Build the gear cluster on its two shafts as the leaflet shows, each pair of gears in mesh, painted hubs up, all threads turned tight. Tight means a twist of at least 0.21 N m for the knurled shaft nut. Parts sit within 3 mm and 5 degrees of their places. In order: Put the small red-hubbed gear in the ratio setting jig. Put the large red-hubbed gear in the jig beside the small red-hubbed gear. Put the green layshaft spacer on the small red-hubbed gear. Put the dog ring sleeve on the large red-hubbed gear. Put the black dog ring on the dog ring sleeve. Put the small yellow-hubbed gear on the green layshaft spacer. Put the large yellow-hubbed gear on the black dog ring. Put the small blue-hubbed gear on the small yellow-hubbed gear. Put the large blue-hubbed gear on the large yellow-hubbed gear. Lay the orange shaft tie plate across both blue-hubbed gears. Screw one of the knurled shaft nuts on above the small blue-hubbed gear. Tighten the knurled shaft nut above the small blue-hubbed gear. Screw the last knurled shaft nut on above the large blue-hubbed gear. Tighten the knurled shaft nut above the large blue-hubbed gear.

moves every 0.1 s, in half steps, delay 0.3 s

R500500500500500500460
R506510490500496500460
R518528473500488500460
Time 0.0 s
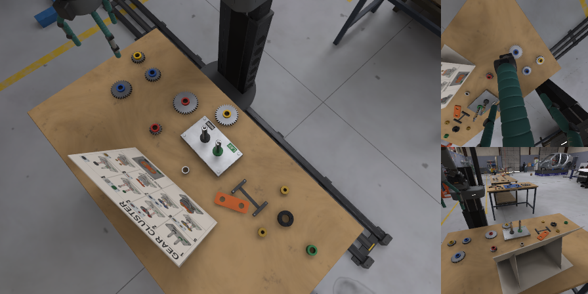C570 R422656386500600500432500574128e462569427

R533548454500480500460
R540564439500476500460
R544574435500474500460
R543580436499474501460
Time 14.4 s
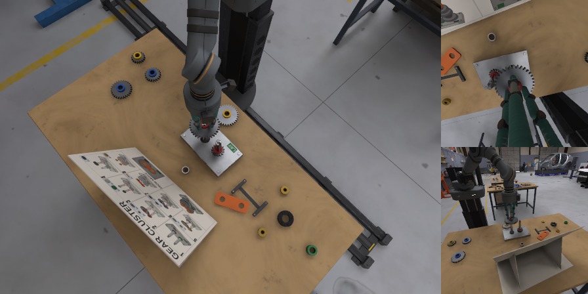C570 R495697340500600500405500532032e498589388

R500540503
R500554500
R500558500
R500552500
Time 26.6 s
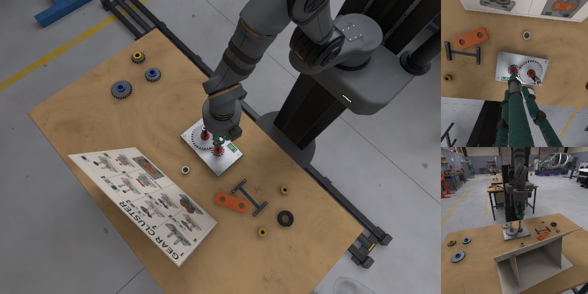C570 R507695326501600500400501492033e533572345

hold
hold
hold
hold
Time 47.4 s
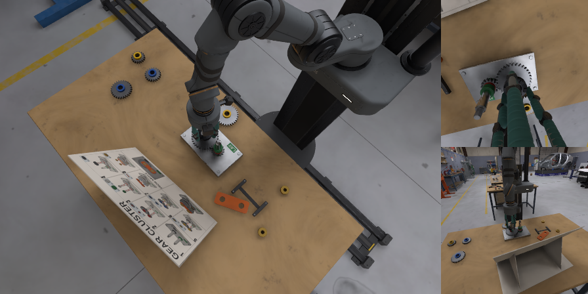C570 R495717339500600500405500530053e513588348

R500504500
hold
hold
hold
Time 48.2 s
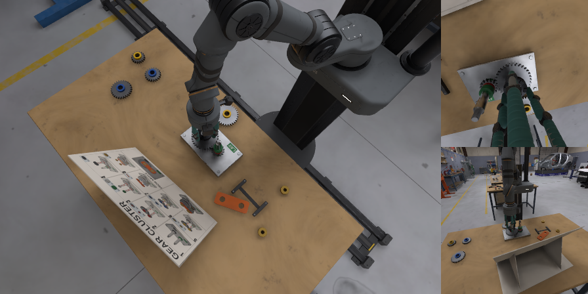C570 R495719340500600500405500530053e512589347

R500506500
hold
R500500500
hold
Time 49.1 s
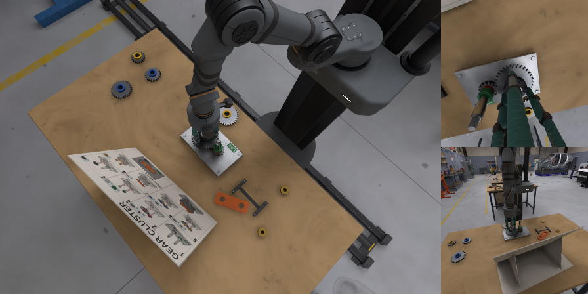C570 R495721339500600500405500530057e511591347

hold
R500476500
R500446500
R500420500
R501410501
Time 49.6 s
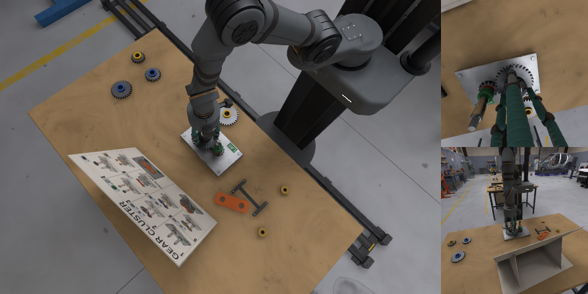C570 R495721339500600500405500530062e512590347

R500416500
R500430500
R500452500
R500470500
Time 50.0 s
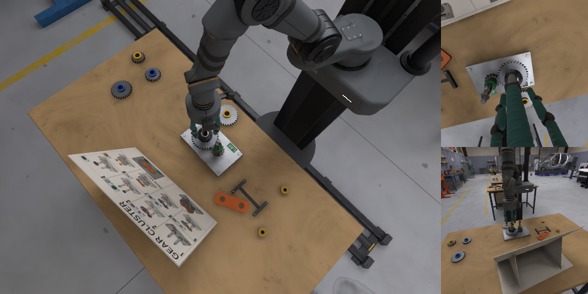C570 R495703339499600500405499530062e523577352

R500486500
hold
hold
hold
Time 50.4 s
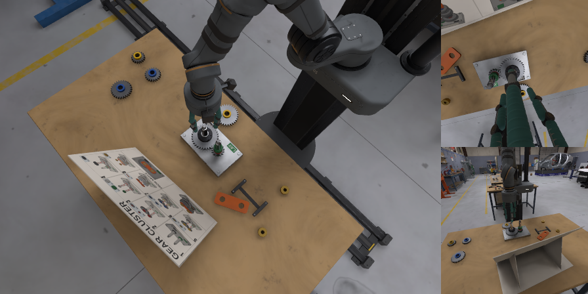C570 R495694339500600500405500530062e528573354

B500495500
B500485500
B500475500
B500465500
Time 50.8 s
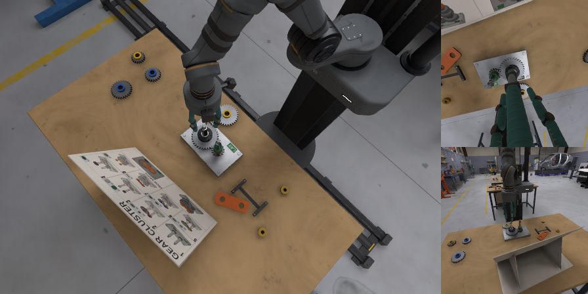C570 R495694340500600500405500530062e527573354

B500456500
B500449500
B500443500
B501438500
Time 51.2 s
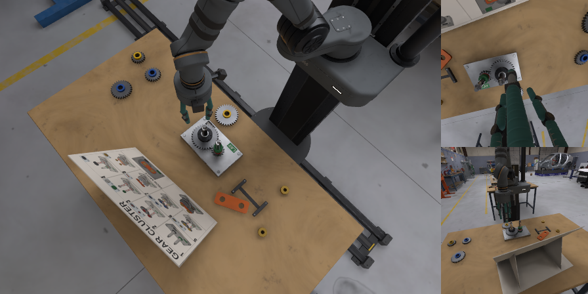C570 R485694351500600500405500530062e517573365

B501435500
R497500500 B500434500
B500434500
B500436499
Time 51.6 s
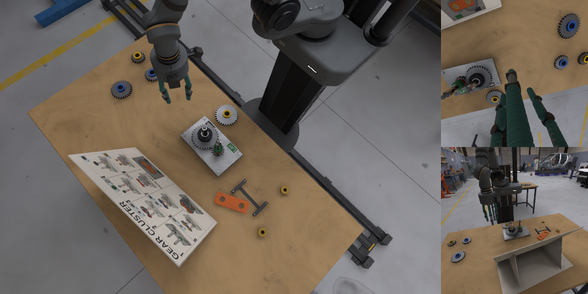C570 R466694370500600500405500530062e499573385

B500440499
B500445500
B501451500
B501458500
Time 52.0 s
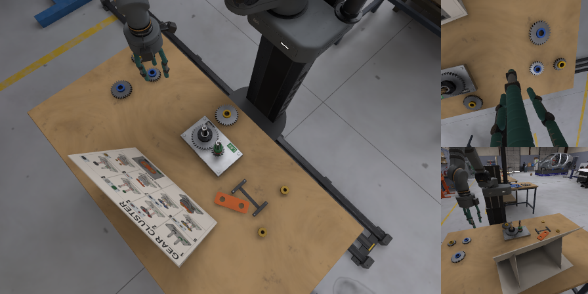C570 R447693392500600500405500530062e480573406

B500467500
B500477500
B500487500
hold
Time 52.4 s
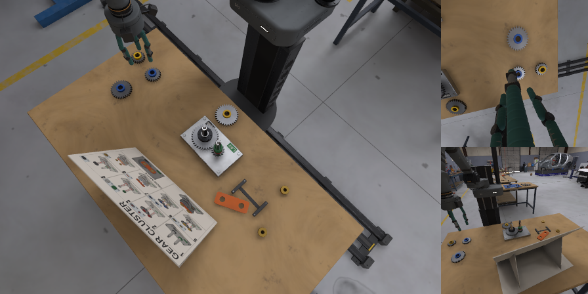C570 R434694406500600500405500530062e467573420

hold
hold
hold
hold
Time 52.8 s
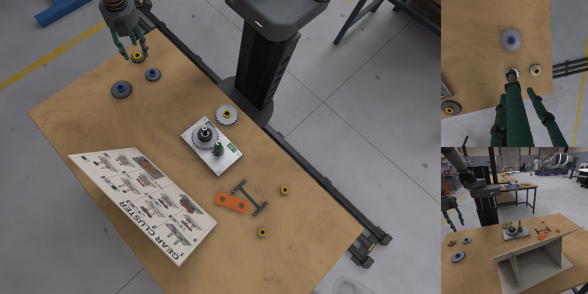C570 R432693408500600500405500530062e465573423

hold
hold
R493512520500496500483
R481528542500490500500
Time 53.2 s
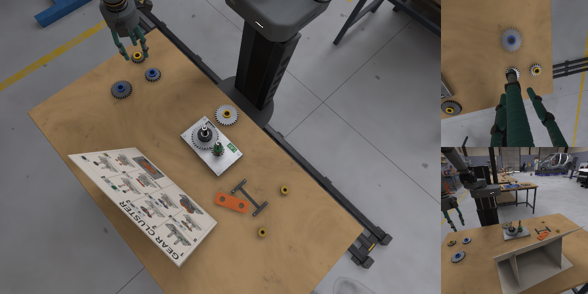C570 R432693408500600500405500530062e465573423

R473542564500486500500
R466554574500482500500
R468562576500482500500
R472566568500486500500
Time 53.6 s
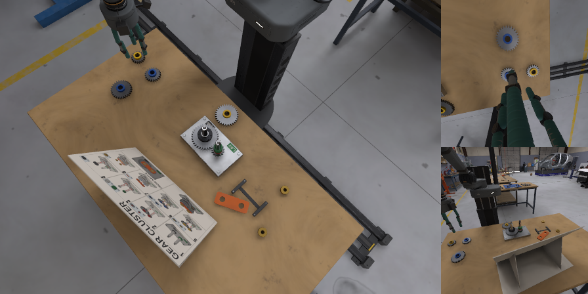C570 R429699416500600500403500524048e459576427

R478562552499490501500
R484554536500494503500
R489540522
R495526512
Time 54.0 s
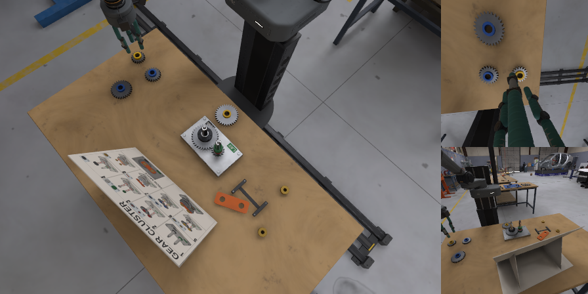C570 R422713431501600500401501513045e446586436

R499512504
R499504501500500500500
R500500500
hold
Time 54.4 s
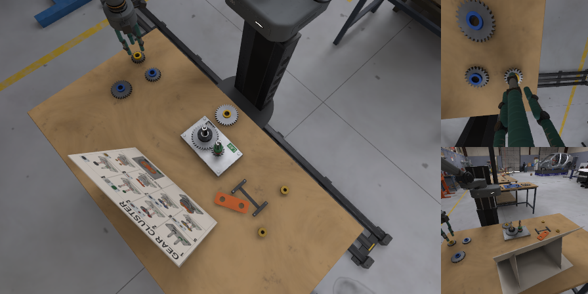C570 R421720434500600500401500512045e442591438

hold
R500516497
R498532496
R497538497
R499536499
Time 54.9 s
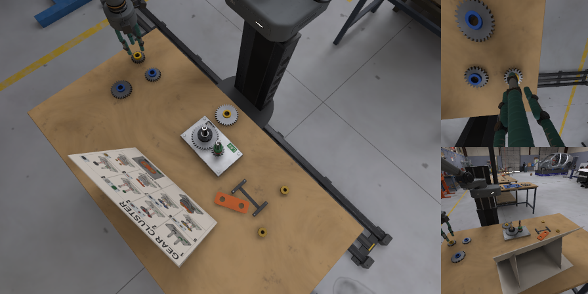C570 R421720434500600500401500512045e441592438

R500530500
R501522501499500501478
R500512500
hold
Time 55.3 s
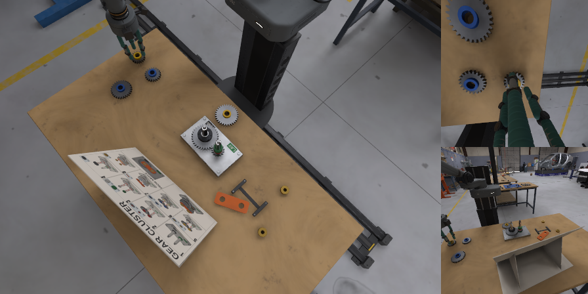C570 R421728434501600500401500512045e438599437

hold
R500500500
hold
hold
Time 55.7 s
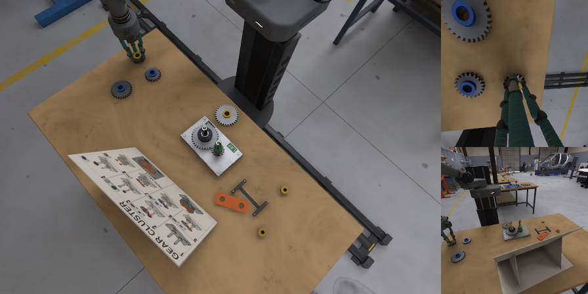C570 R421731434500600500401500512032e437600437

hold
hold
R500474500
R501446499
R511422488
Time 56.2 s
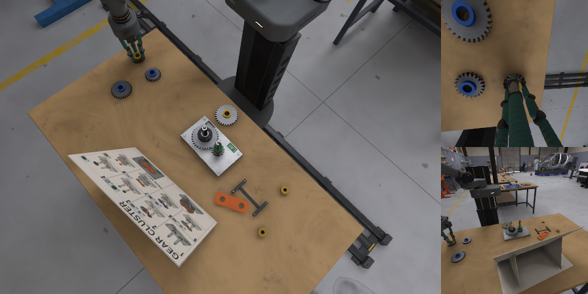C570 R421731434500600500401500512032e437600437

R523410475
R536416457501498499500
R546428442
R555444431501498499500
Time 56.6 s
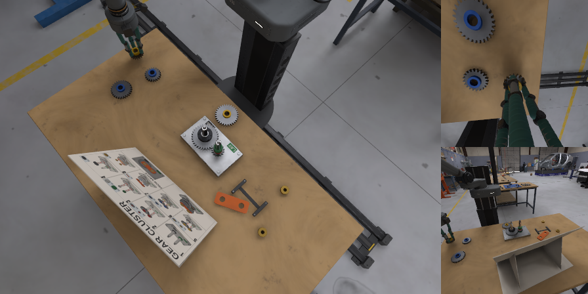C570 R422718432499600499401499512032e446587436

R561456425501496499500
R562464421
R563468420499496499500
R566474420499496499500
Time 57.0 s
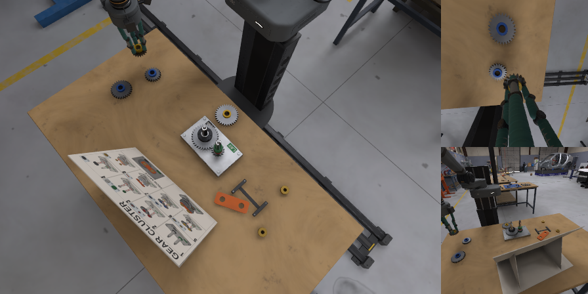C570 R433703419499600500400499510032e460575426

R566480420499496499500
R567482418500494500500
R566484417
R566486417500496497500
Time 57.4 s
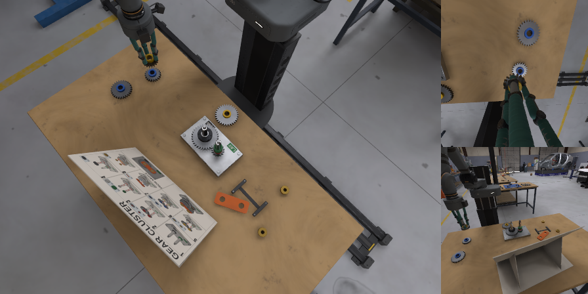C570 R447696401500600500400500507032e473570415

R564490418499494499500
R564490418
R567490418499496499500
R567492418500494500500
